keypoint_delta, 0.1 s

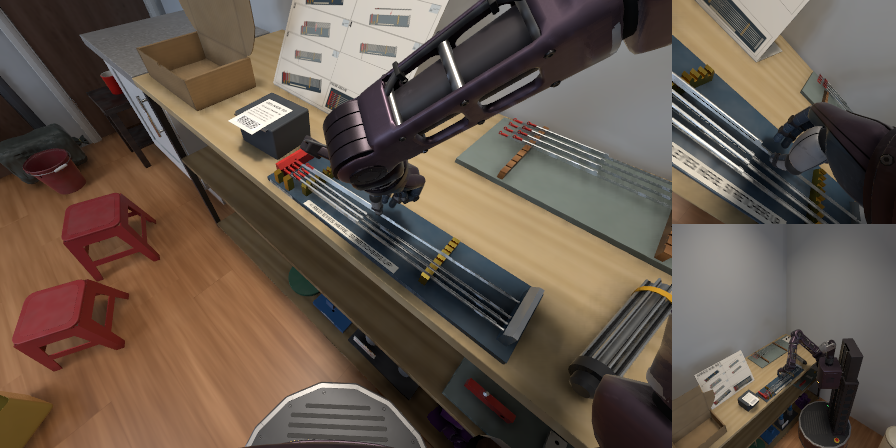R 79 337 304, 0 100 0, 67 0 74, 14, tips 12 26 104, 20 52 106, 5 52 105, -9 34 55, -18 33 50. Base. Head 2 52. Camera 1146, 0 79 62, 100 0 0

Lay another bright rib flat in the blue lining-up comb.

R505502508487496484493501491t500499500r500500499l500500500 B500500500
